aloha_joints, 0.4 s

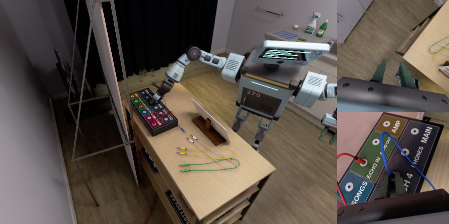R joints -25 131 -15 83 -94 32 -73, 436 -730 92, 12 -58 -80, -98 -22 2, 13. L joints 6 121 33 111 114 -79 36, 447 375 355, 26 0 -97, 0 -100 0, 33. Torso joints 444. Base. Camera 1395 110 1086, -61 -43 -66, -58 82 0
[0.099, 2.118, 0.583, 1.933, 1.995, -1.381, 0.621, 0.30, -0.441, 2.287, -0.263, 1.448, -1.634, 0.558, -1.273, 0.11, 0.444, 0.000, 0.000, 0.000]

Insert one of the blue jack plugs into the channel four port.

[0.093, 2.131, 0.589, 1.926, 2.001, -1.378, 0.623, 0.30, -0.472, 2.270, -0.238, 1.421, -1.613, 0.545, -1.304, 0.00, 0.443, 0.000, 0.000, 0.000]
